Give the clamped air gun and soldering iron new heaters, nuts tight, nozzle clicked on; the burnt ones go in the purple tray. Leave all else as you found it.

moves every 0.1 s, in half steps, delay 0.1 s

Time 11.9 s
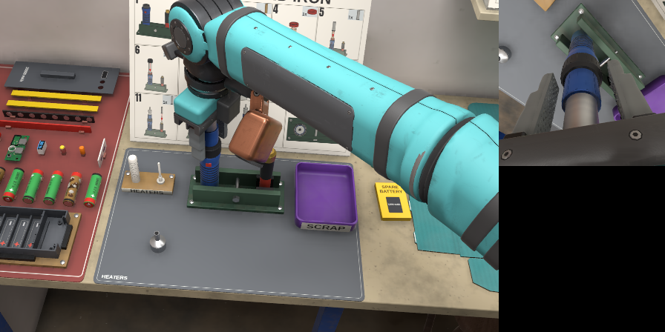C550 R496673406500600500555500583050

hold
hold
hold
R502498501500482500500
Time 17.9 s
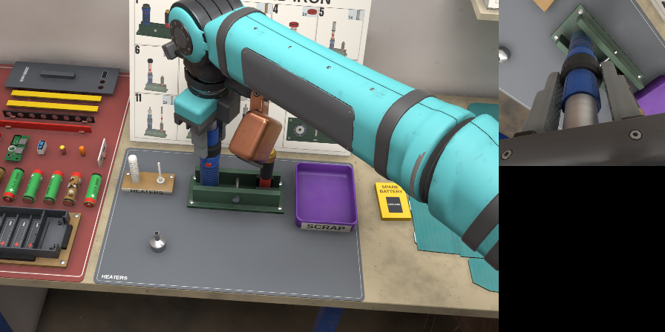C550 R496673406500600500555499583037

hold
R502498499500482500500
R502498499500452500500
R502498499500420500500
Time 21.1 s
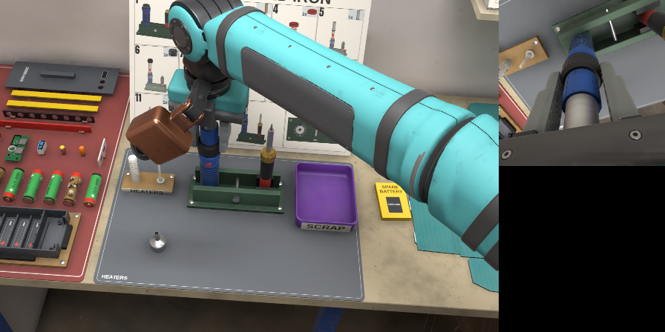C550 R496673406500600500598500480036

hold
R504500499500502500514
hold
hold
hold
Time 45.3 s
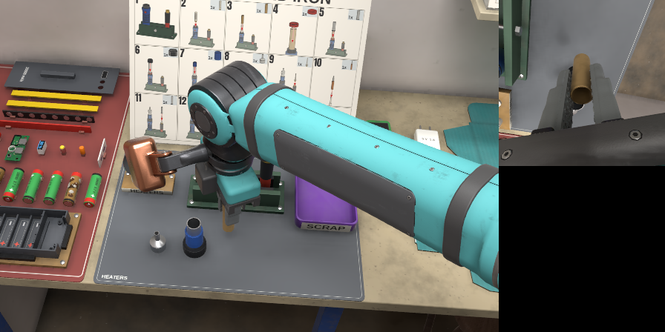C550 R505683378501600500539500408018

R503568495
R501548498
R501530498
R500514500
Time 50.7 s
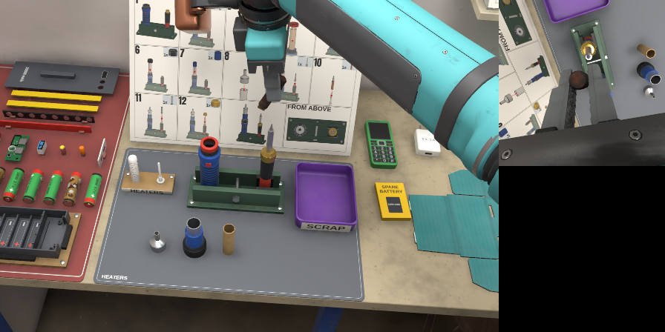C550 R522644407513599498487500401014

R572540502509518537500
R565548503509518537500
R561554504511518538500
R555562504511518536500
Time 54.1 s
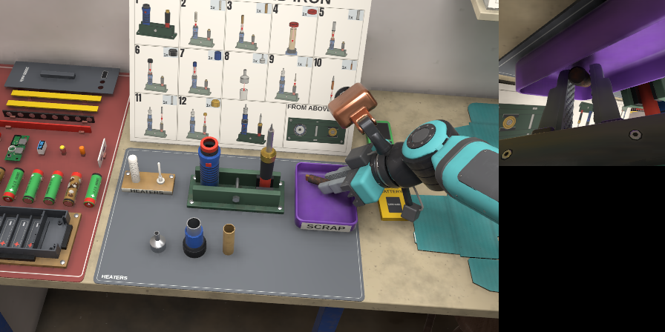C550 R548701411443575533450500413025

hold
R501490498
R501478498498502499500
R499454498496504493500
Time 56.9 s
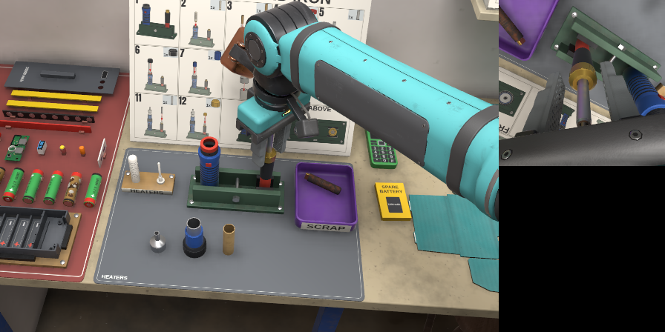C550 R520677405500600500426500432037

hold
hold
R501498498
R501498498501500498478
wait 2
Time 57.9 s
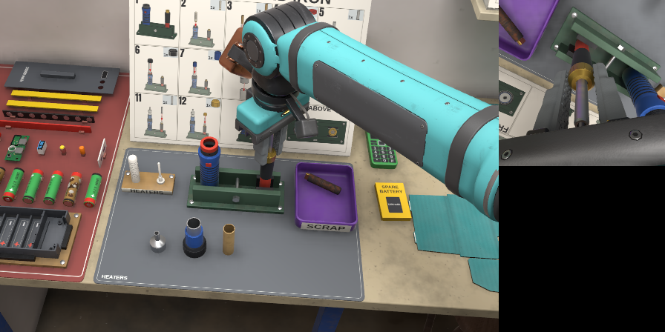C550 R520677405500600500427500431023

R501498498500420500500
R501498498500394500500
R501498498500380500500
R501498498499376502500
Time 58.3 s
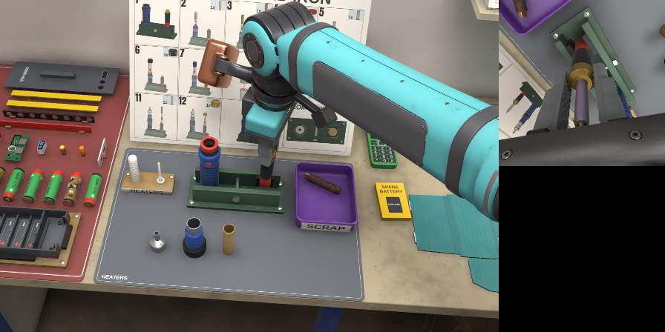C550 R520677405500600500471500404023

R501498498499374502500
R501498498499374502500
R501498498500374500500
R501498498500376500500
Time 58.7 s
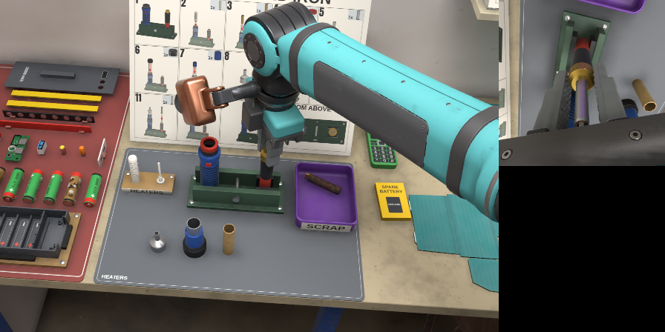C550 R520677405500600500548500413023

R501498498500374500500
R501498498500374500500
R501498498500374500500
R501498498500378500500
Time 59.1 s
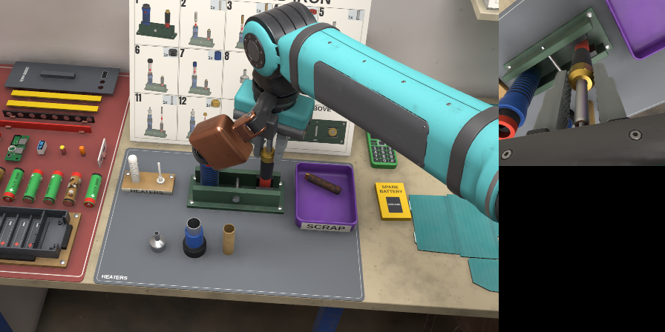C550 R520677405500600500596500474023

R501498498500398500500
R501498498500422500500
R501498498500454500500
R501498498500480500514
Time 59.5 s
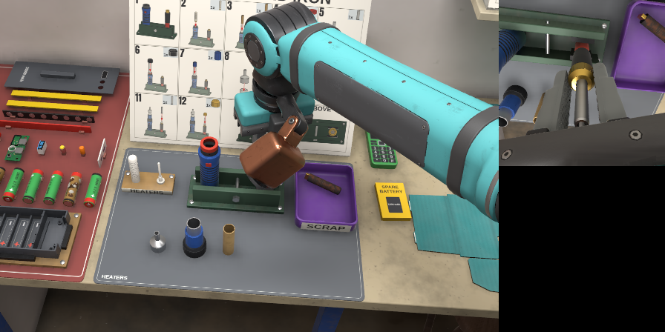C550 R520677405500600500594500534023

hold
hold
hold
R501498498500504500500
R501498498500522500500
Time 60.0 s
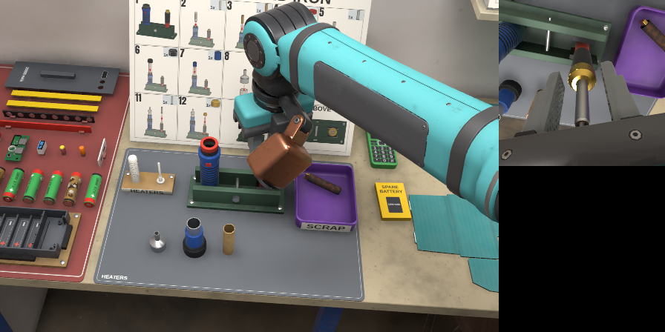C550 R520677405500600500593500538037

R500498500500548500500
R500498500500582500500
R501498498500608500500
R502498499500624500500
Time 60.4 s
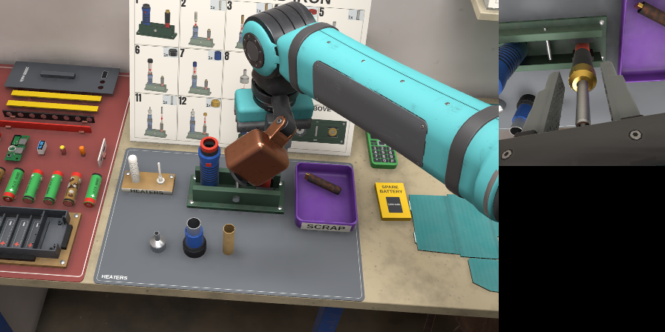C550 R520677405500600500600500504037

R502496499500628500500
R502496499500630500500
R501498498500628500500
R501498498502628501500
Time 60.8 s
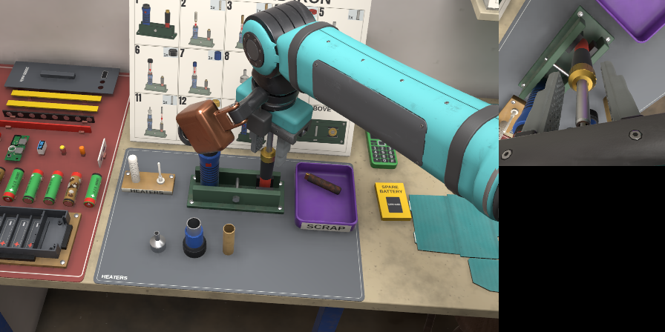C550 R520677405500600500571499430037

R501498498502628501500
R501498498502630501500
R501498498502630501500
R501498498500628500500
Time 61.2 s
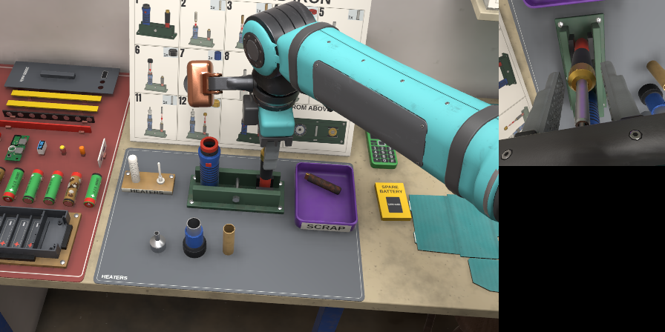C550 R520677405500600500498500400037

R501496498500628500500
R501496498500628500500
R501498498502630499500
R501498498501628498500
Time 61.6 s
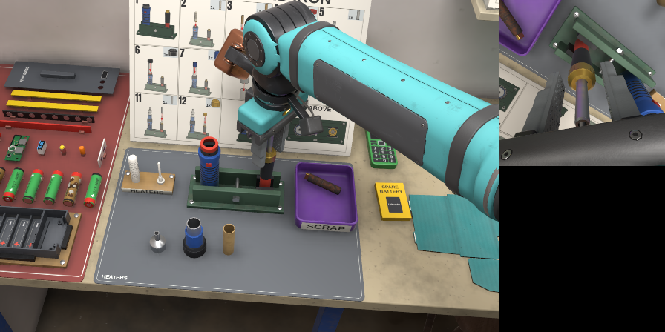C550 R520677405500600499426499433037

R501498498501628498500
R501498498500628500500
R501498498501630498500
R501496498501630498500
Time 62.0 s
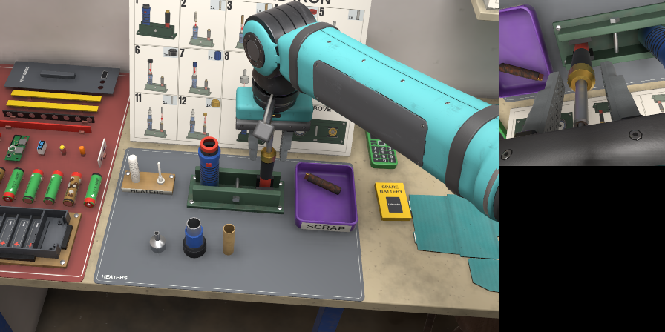C550 R520677405500600500400500509037

R501498498501628498500
R501498498500628500500
R502498499500628500500
R502496499500630500500
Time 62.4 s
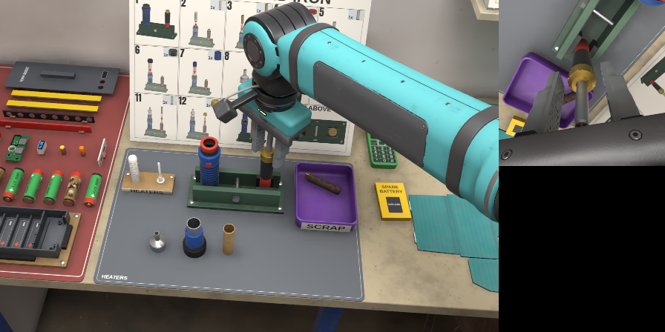C550 R520677405500600500438500579037

R501498498500628500500
R501498498498628499500
R500498500498624499500
R500496500498606499500
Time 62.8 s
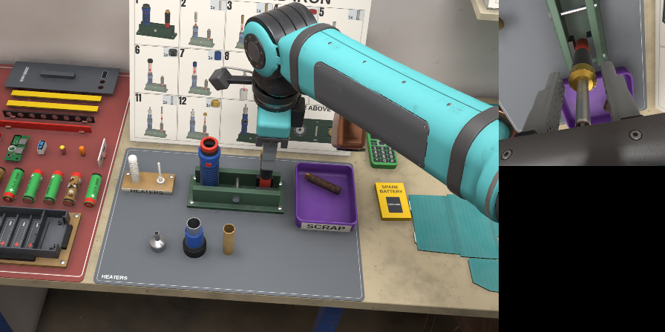C550 R520677405500600500515500599037

R501498498500582500500
R501498498500548500500
hold
hold
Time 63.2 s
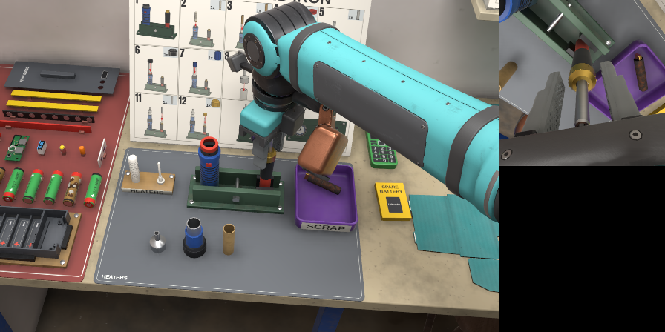C550 R520677405500600500559500581037

hold
R501498498500498500477
hold
hold
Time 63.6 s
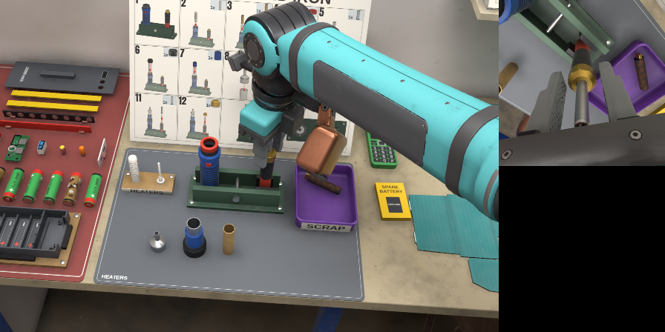C550 R520677405500600500559500581025

hold
R501496498500496500500
R501496498500478500500
R501496498500452500500
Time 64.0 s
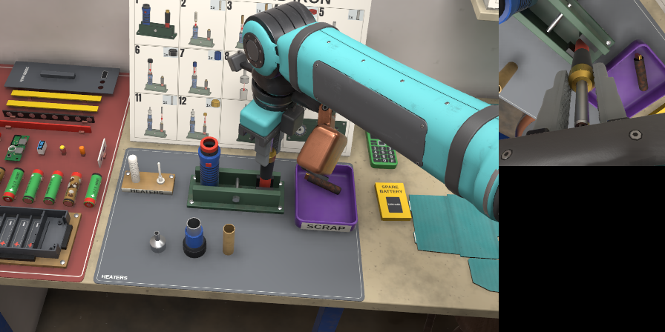C550 R520677405500600500557500582023

R501496498500418500500
R501496498500392500500
R502496499500378500500
R502498499500372500500
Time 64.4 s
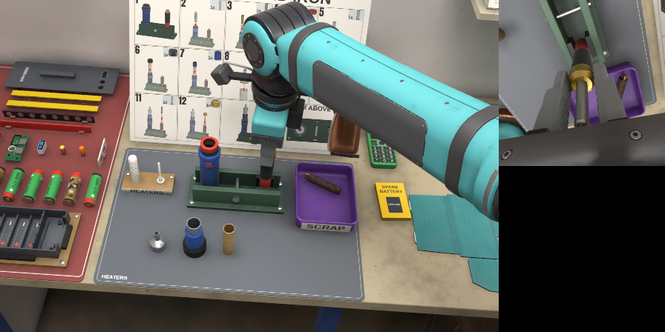C550 R520677405500600500507500600023

R502498499500372500500
R501498498500372500500
R501498498500372500500
R501498498500370500500
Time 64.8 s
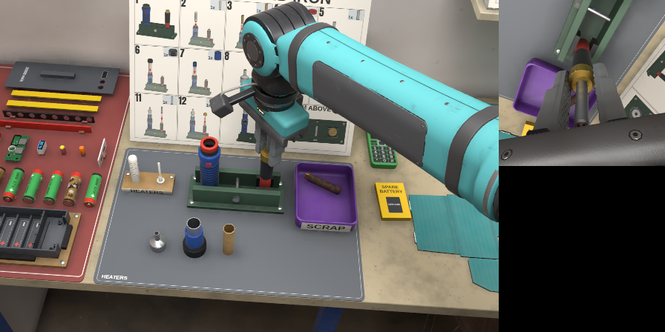C550 R520677405500600500433500574023

R501498498500370500500
R502498501499370502500
R500498500499372502500
R500498500499372502500
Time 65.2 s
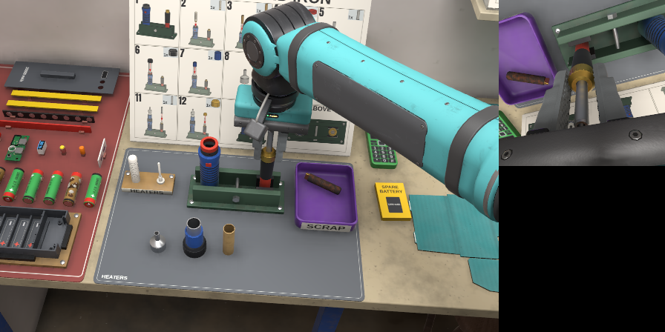C550 R520677405500600500400500501023

R500498500501372502500
R500498500501370502500
R500498500499370502500
R500498500499372502500
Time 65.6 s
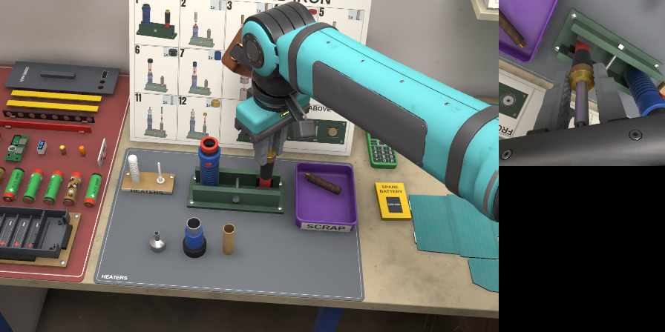C550 R520677405501600500431501428023

R500498500499372502500
R500498500499372502500
R501498498499370502500
R499498498499370502500
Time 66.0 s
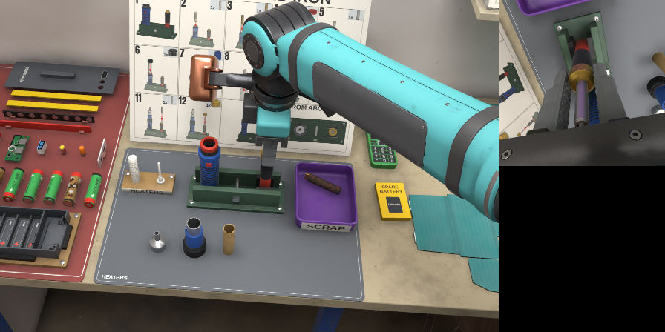C550 R520677405501600501505500400023

R499498498498372501500
R501498498498372501500
R501498498498372501500
R501498498500370500500
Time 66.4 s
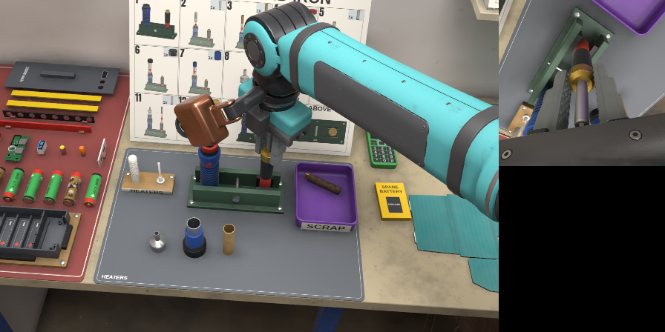C550 R520677405500600500577500436023

R501498498500370500500
R501498498500374500500
R501498498500394500500
R501498498500420500500
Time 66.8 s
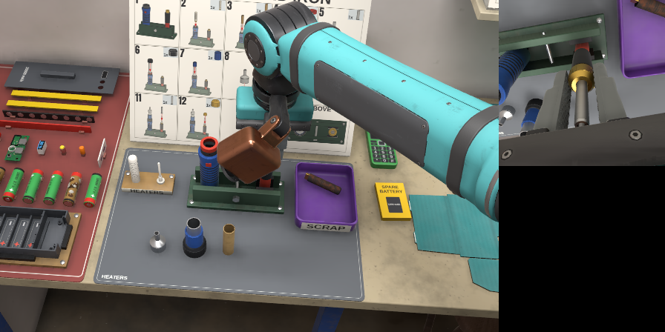C550 R520677405500600500599500511023

R501498498500454500500
R501498498500480500514
hold
hold
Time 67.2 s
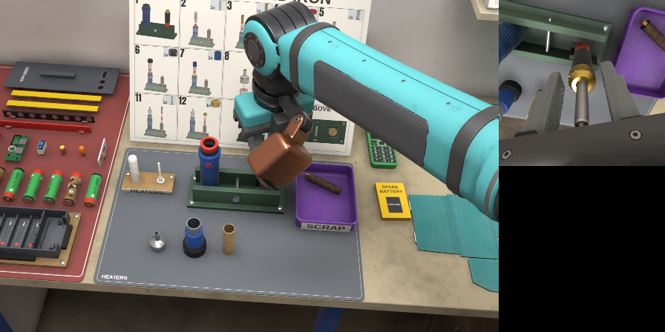C550 R520677405500600500592500538037

hold
R501498498500504500500
R501498498500522500500
R501498498500548500500
R501498498500582500500
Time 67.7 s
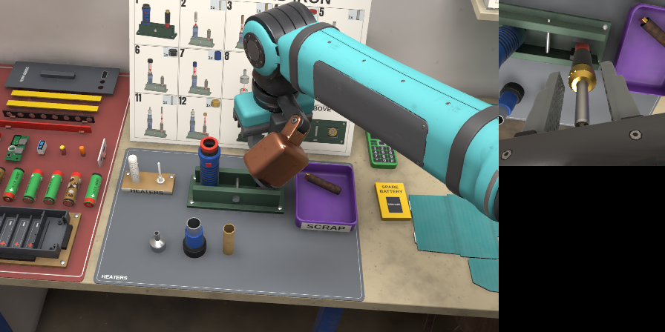C550 R520677405500600500595500531037

R501498498500610500500
R501498498500624500500
R502498499500630500500
R502496499500630500500
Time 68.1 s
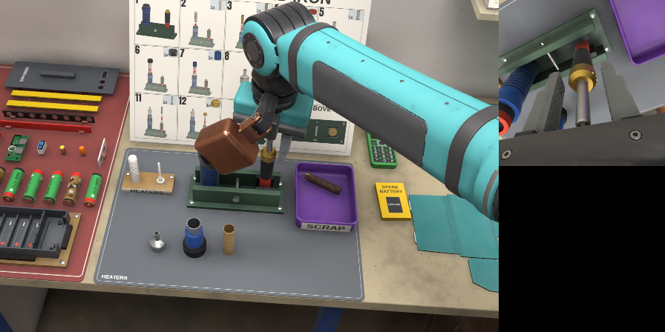C550 R520677405500600500593500464037

R502496499500630500500
R501498498502628501500
R501498498502630501500
R501498498502630501500
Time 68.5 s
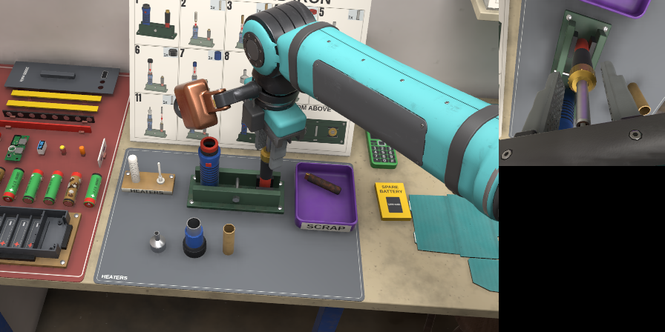C550 R520677405500600500537500407037

R501496498500630500500
R501498498500628500500
R501498498500628500500
R501498498502630499500
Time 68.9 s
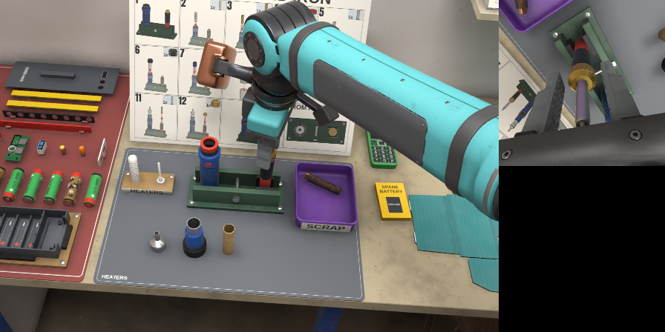C550 R520677405500600499457499410037

R501496498502630499500
R501498498501630498500
R501498498500628500500
R501498498500630500500
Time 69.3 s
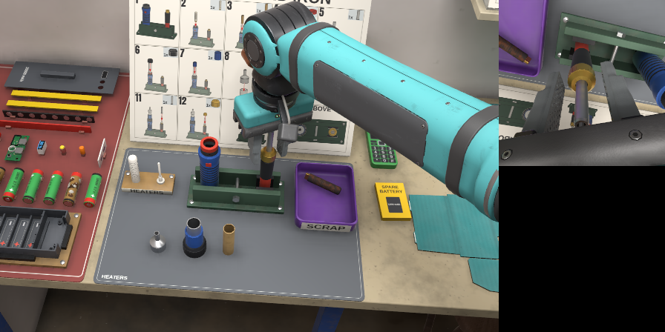C550 R520677405500600500405500470037

R501496498501630498500
R501496498501630498500
R501498498501628498500
R501498498500628500500
